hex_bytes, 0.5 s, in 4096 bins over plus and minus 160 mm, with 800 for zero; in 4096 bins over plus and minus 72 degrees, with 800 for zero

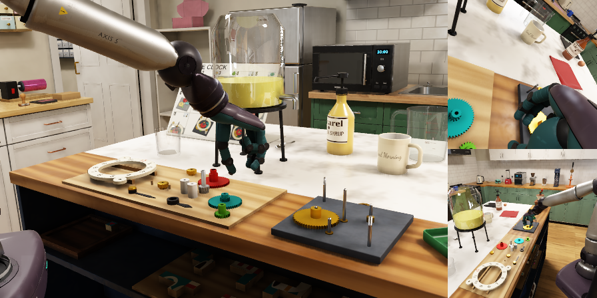R 27 241 809, 5 100 2, 87 -5 49, 29, tips 15 25 125, 24 69 125, 6 69 125, -10 40 66, -21 39 60. Base. Camera 359, -1 25 97, 100 3 0

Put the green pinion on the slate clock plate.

8E670F8F98018057F6B31800800800800800800800800800800800800800800800800800800
